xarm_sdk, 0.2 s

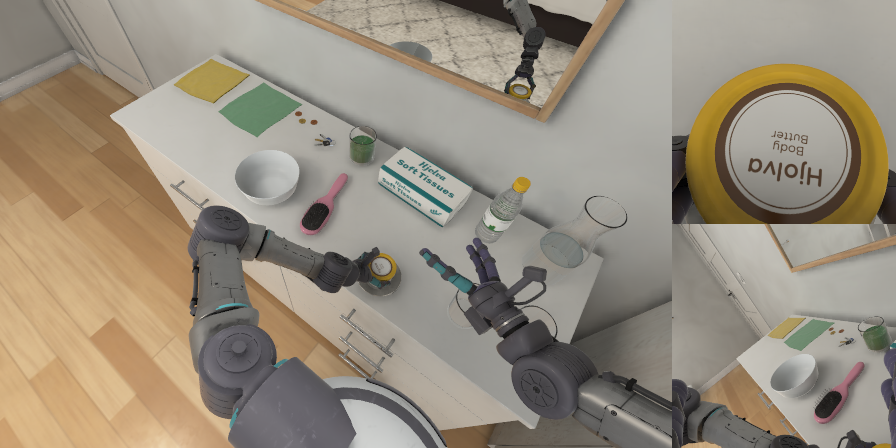R 297 55 388, 45 89 -7, 79 -43 -43, 83, tips 0 -50 96, 8 49 97, -8 49 97. L 366 177 53, 66 -27 -70, -40 -92 -2, 57, tips 0 36 96, 8 -34 96, -8 -33 97. Camera 35 43 782, 43 34 -84, 62 -78 0
right.set_servo_cartesian([297.1, 54.6, 387.9, -99.2, -63.9, -18.5])
right.set_gripper_position(850)
right.move_thumb(0.0, -49.8, 96.1)
right.move_index(7.6, 49.0, 96.9)
right.move_middle(-7.6, 49.0, 96.9)
left.set_servo_cartesian([365.6, 177.0, 53.1, -178.8, -45.7, -24.2])
left.set_gripper_position(585)
left.move_thumb(0.0, 35.5, 96.1)
left.move_index(7.6, -33.5, 96.4)
left.move_middle(-7.6, -32.5, 96.5)

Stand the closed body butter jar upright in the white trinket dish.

right.set_servo_cartesian([296.8, 54.6, 388.0, -99.1, -63.9, -18.6])
left.set_servo_cartesian([365.3, 177.6, 43.3, -178.8, -45.8, -24.2])
left.set_gripper_position(435)
left.move_thumb(0.0, 21.7, 96.3)
left.move_index(7.6, -19.9, 95.7)
left.move_middle(-7.6, -20.9, 95.8)
